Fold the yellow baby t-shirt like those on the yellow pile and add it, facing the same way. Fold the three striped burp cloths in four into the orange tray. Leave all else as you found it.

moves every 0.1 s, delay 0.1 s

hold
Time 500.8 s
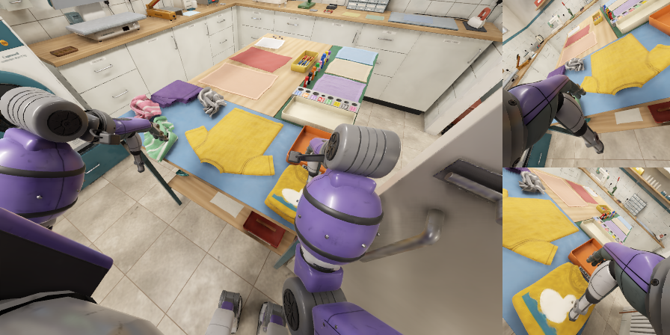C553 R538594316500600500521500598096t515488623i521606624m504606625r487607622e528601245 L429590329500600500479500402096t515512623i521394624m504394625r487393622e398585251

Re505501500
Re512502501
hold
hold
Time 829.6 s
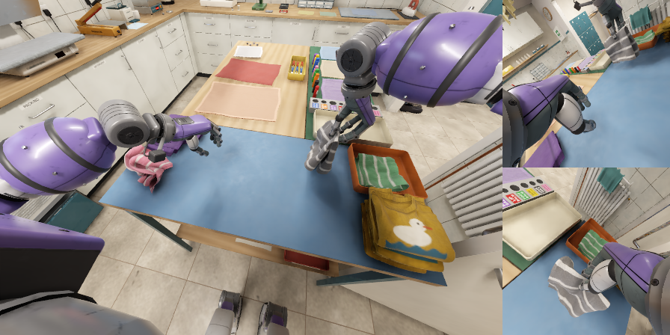C553 R564586344470595502595530493000t515536626i522551626m504552626r487548622e592525282 L469593336519597518430526434030t515476624i521431626m504431625r487430622e386562265

R514502499
R511502499
R507501500
hold
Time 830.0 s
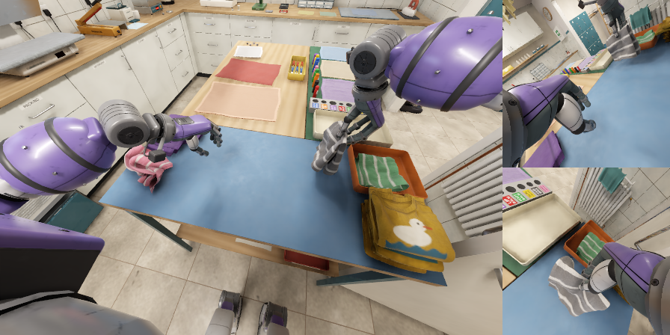C553 R569587344469595502595531493000t515536626i522551626m504552626r487548622e596526279 L469593336519597518430526434030t515476624i521431626m504431625r487430622e386562265

hold
hold
hold
hold
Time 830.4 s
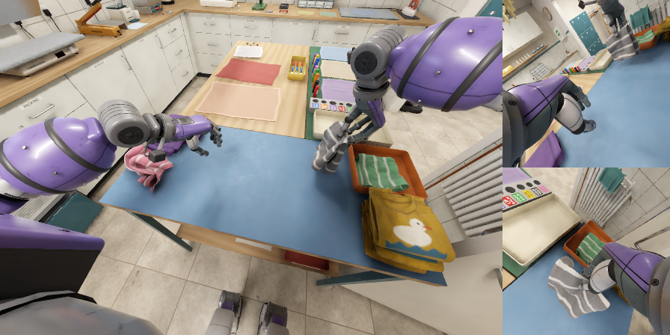C553 R569587344469595502595531493000t515536626i522551626m504552626r487548622e596526279 L469593336519597518430526434030t515476624i521431626m504431625r487430622e386562265

hold
hold
hold
hold
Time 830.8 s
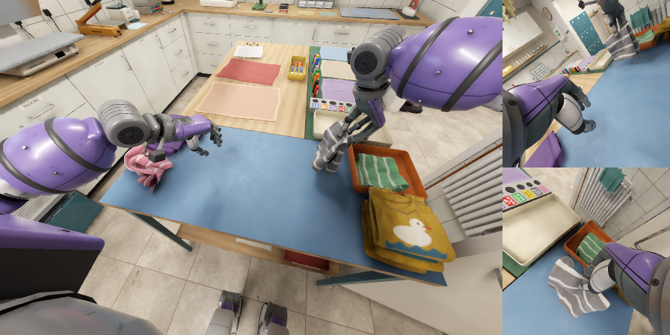C553 R569587344470595502595531493000t515536626i522551626m504552626r487548622e596526279 L469593336519597518430526434030t515476624i521431626m504431625r487430622e386562265

hold
hold
hold
hold
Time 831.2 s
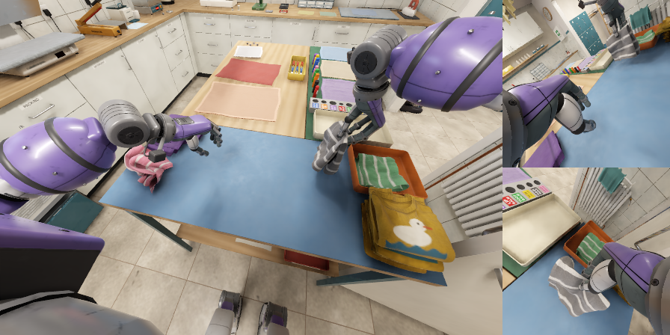C553 R569587344470595502595531493000t515536626i522551626m504552626r487548622e596526279 L469593336519597518430526434030t515476624i521431626m504431625r487430622e386562265

hold
hold
hold
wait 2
R504502499500499501500
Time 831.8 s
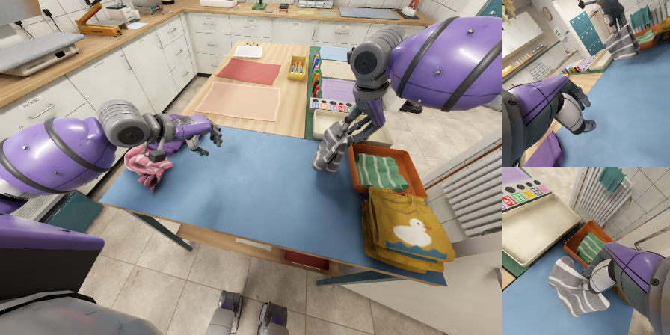C553 R569587344470595502595531493000t515536626i522551626m504552626r487548622e596526279 L469593336519597518430526434030t515476624i521431626m504431625r487430622e386562265

R509505499500498502500
R512507499500498502500e507500494
R513507498500498501500
R514506498500497501500
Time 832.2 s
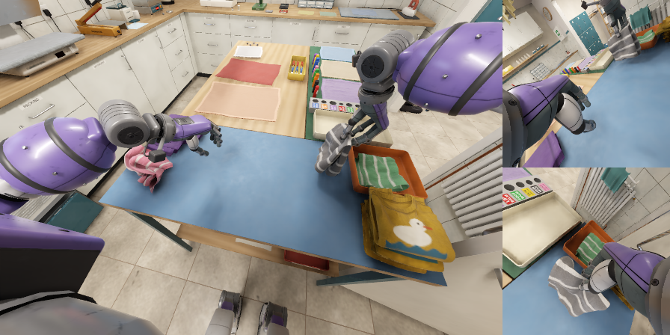C553 R573589344467595502594533496000t515536626i522551626m504552626r487548622e597526277 L469593336519597517430526434030t515476624i521431626m504431625r487430622e386562265

R516507498
R517508498500498502500
R517508497500498502500
R518508497500498502500
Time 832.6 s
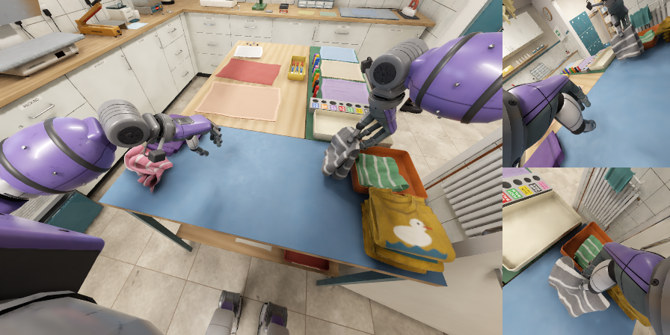C553 R580593343465594500594535499000t515536626i522551626m504552626r487548622e602528273 L469593336519597518430526434030t515476624i521431626m504431625r487430622e386562265

R519507497500498501500
R520507497500498501500
R521507497500498501500
R521508497500498501500
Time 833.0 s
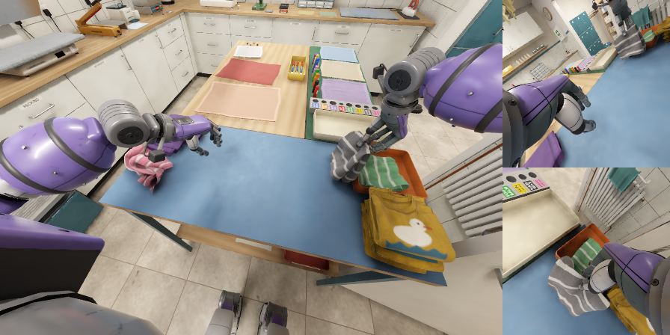C553 R588595341464593499593536502000t515536626i522551626m504552626r487548622e604529271 L469593336519597518430526434030t515476624i521431626m504431625r487430622e386562265

R520507497
R520507497e505500493
R520507496
R520507496
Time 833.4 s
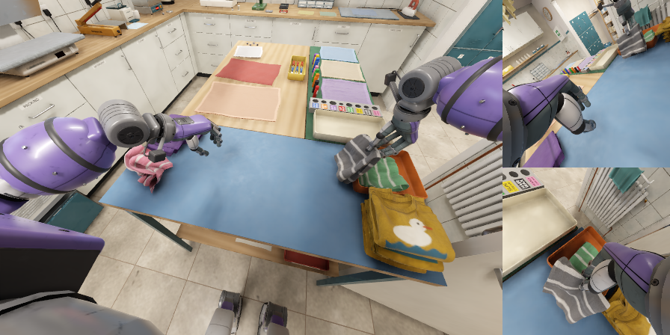C553 R597599340463593499593537503000t515536626i522551626m504552626r487548622e608531267 L469593337519597518430526434030t515476624i521431626m504431625r487430622e386562265

R519508496
R518507497
R518507497
R517508496
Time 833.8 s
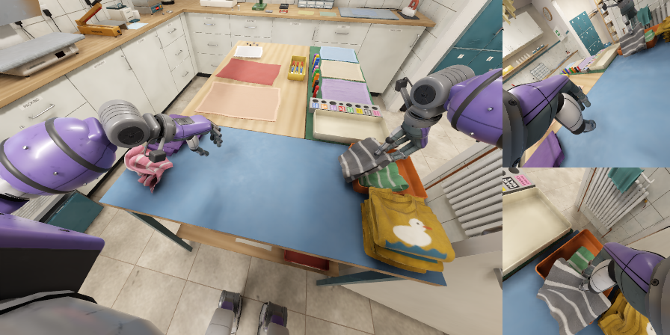C553 R605602339463593498593537503000t515536626i522551626m504552626r487548622e609533265 L469593336519597518430526434030t515476624i521431626m504431625r487430622e386562265

R515508496
R513507497
R513507497
R511507498
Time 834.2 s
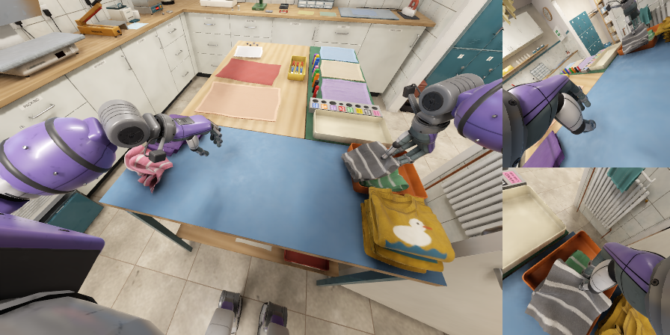C553 R611606337463593498593537503000t515536626i522551626m504552626r487548622e610534263 L469593336519597518430526434030t515476624i521431626m504431625r487430622e386562265

R509507499
R505504499
hold
R500500500
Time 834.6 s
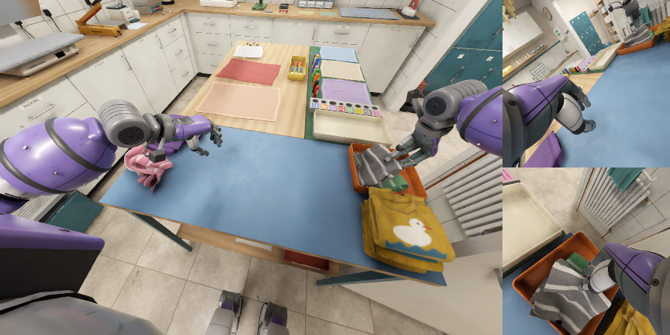C553 R614607337463593499593537503000t515536626i522551626m504552626r487548622e610535263 L469593336519597518430526434030t515476624i521431626m504431625r487430622e386562265

hold
hold
R503501499
R506503499500499499500
R509506498
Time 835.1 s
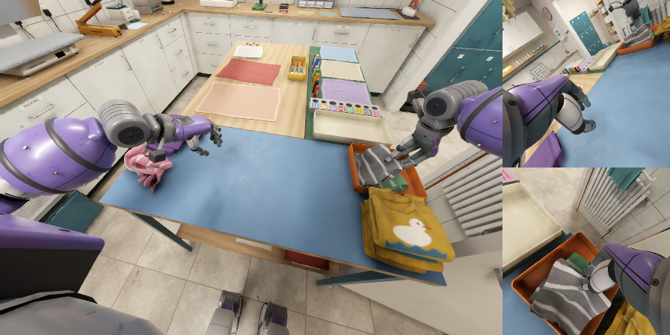C553 R615608337463593499593537503000t515536626i522551626m504552626r487548622e611535263 L469593337519597518430526434030t515476624i521431626m504431625r487430622e386562265

R510507498500500498500
R511508498
R510509498501500498500
R509511497501500498500e501501499
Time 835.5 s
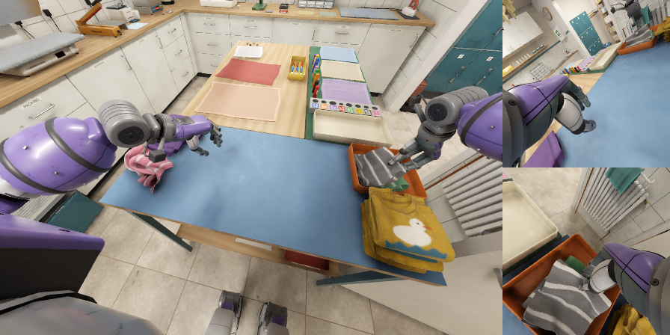C553 R619611336466594499594534504000t515536626i522551626m504552626r487548622e611537262 L469593336519597518430526434030t515476624i521431626m504431625r487430622e386562265

R507511498500500498500
R505510499500500498500
R503509499500500498500
R501505500
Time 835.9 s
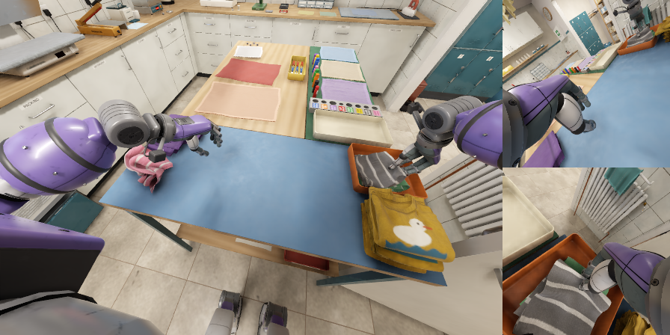C553 R622616335468595499595532504000t515536626i522551626m504552626r487548622e610538262 L469593336519597518430526434030t515476624i521431626m504431625r487430622e386562265

R500502500500500499500
R500500500
R500500500
Rt503531487
R501500500500500497500t502522491i498489495m501496497r500504500
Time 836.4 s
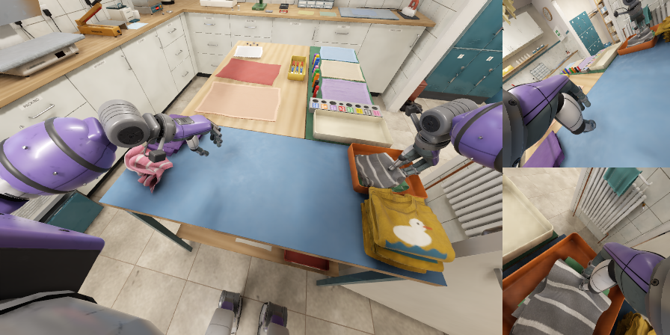C553 R622616335469595499595531503000t515536626i522551626m504552626r487548622e610538262 L469593336519597518430526434030t515476624i521431626m504431625r487430622e386562265

R501499500500500493500t500506497i498503499m500506499r500510500
R501499500500500492500t500493499i499513501m500513500r500514500
R502499500500500492500t500490499i499514499m500512499r501510499
R502499500500500492500t500489500i499513499m500509500r500509499
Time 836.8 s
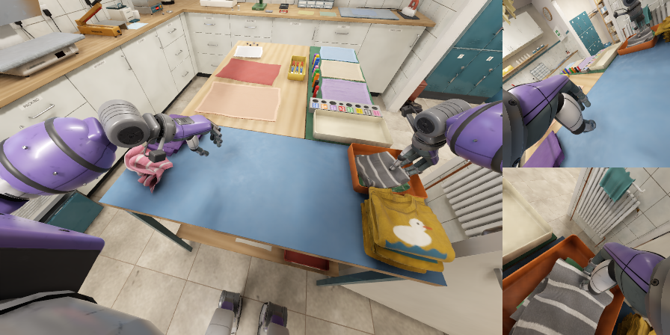C553 R623616335477597499597523503004t515538624i521556626m504558625r487557622e610538263 L469593336519597518430526434030t515476624i521431626m504431625r487430622e386562265

R502498500501500492500t500495500i499505499m500503500
R502499500501500492500i500501500
R503498500500500492500i500498500
R504498500500500495500t500501500
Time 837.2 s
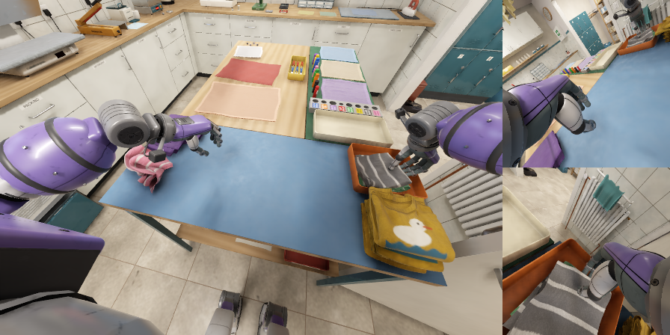C553 R624616335488599500599512504024t515528624i521567625m504566625r487565621e610538263 L469593336519597518430526434030t515476624i521431626m504431625r487430622e386562265

R507497500500500498500i500499500
R505493500500499499500
R501488501500498499500
R496484501500498499500
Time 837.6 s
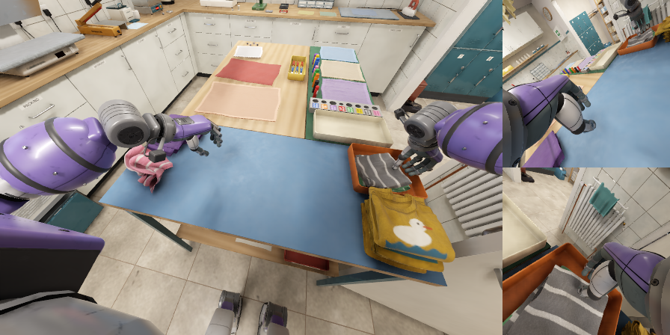C553 R626613335493600500600507505022t515528624i521565625m504566625r487566621e610536263 L469593336519597518430526434030t515476624i521431626m504431625r487430622e386562265

R493483501500497499500e502489498
R489483501500497499500
R485483502500497499500
R482485503500498499500
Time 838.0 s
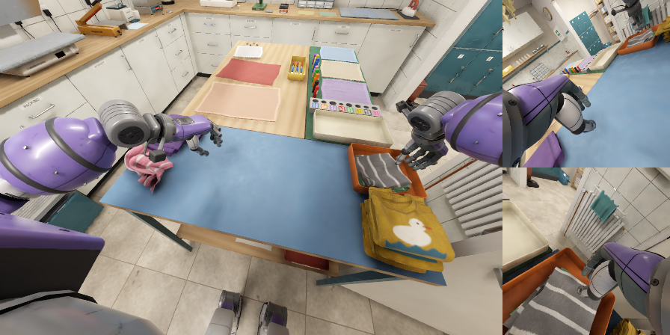C553 R623606336495600500600505509022t515528624i521565625m504566625r487566621e611532262 L469594337519597518430526434030t515476624i521431626m504431625r487430622e386562265

R480486503500498499500
R477488503500497499500
R476490503500497499500
R477492503500497499500
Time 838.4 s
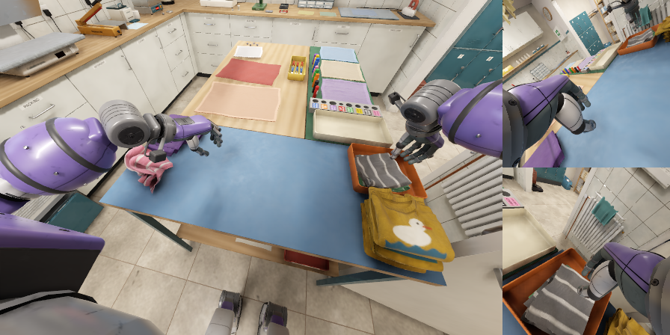C553 R614601337497600500599503513022t515528624i521565625m504566625r487566621e610530264 L469594337519597518430526434030t515476624i521431626m504431625r487430622e386562265

R477493504e495494507
R477494504500498500500e494494509
R477495503500497499500
R479496502500497499500
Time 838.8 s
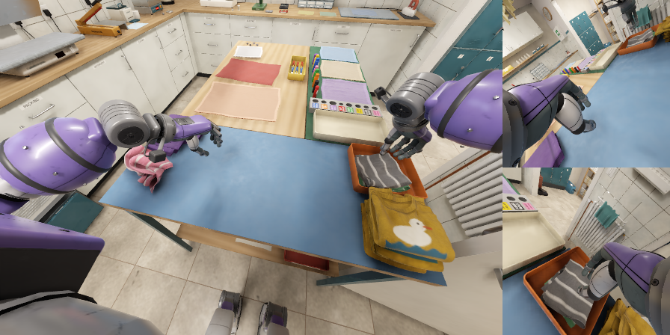C553 R605598338498600500599502515022t515528624i521565625m504566625r487566621e608529266 L469593336519597517430526434030t515476624i521431626m504431625r487430622e386562265

R480496503500497499500
R482497503
R485498502500498499500
R492500501
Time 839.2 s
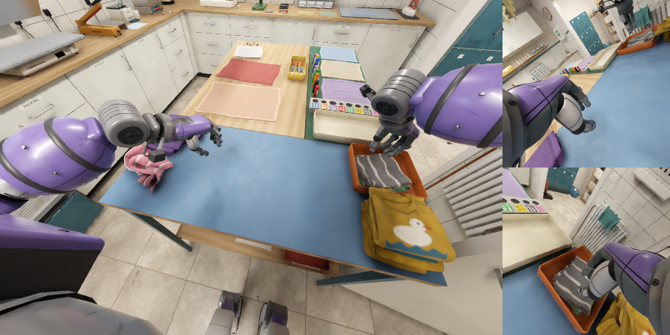C553 R596596339500600500598500520022t515528624i521565625m504566625r487566621e605528270 L469593336519597518430526434030t515476624i521431626m504431625r487430622e386562265

R498500500500499500500
hold
hold
hold
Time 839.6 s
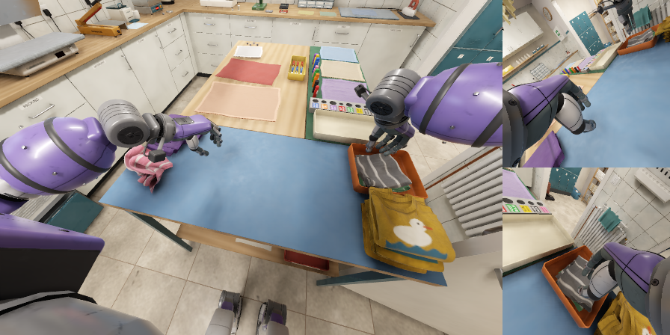C553 R595596339500600500598500521022t515528624i521565625m504566625r487566621e605528270 L469593336519597518430526434030t515476624i521431626m504431625r487430622e386562265

B499502500
B497506500
B494511500
B491516500
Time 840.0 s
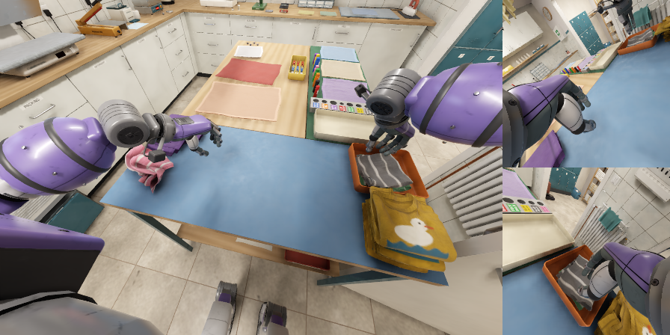C553 R595596339500600500598500521022t515528624i521565625m504566625r487566621e605528270 L469593336519597517430526434030t515476624i521431626m504431625r487430622e385562265

B489520501
B487524501
R499500500 B486528501
B484531500
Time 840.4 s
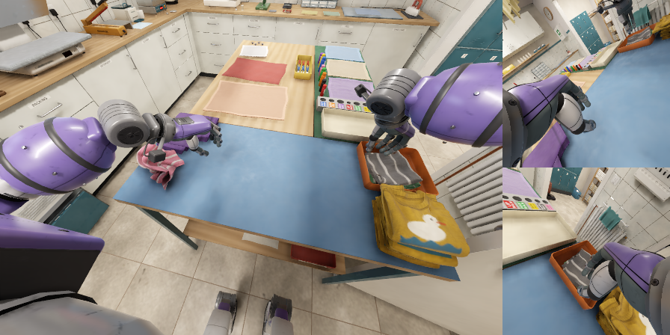C553 R595596339500600500598500521022t515528624i521565625m504566625r487566621e607528270 L469593336519597518430526434030t515476624i521431626m504431625r487430622e387562265

B482534500
B481535501
B480537501
B480538501
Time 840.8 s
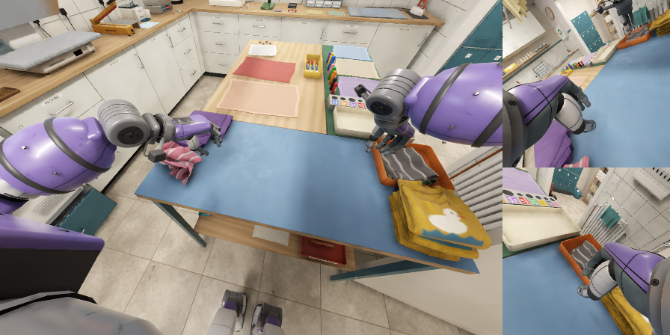C553 R595596339500600500598500521022t515528624i521565625m504566625r487566621e607528270 L469593336519597518430526434030t515476624i521431626m504431625r487430622e388562266

B480539501
B480538501
B480537501
B480537501
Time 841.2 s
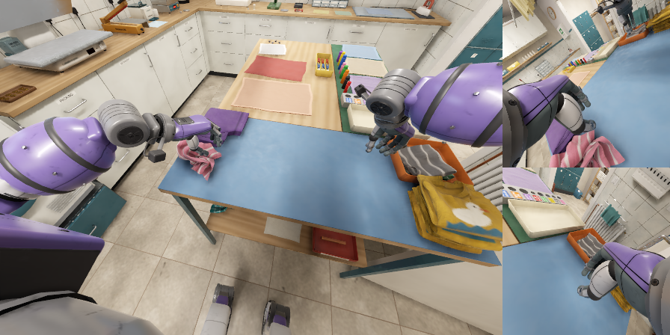C553 R595596339500600500598500521022t515528624i521565625m504566625r487566621e608528270 L469593336519597518430526434030t515476624i521431626m504431625r487430622e388562266

B481535501
B483532500
B484530500
B486527500
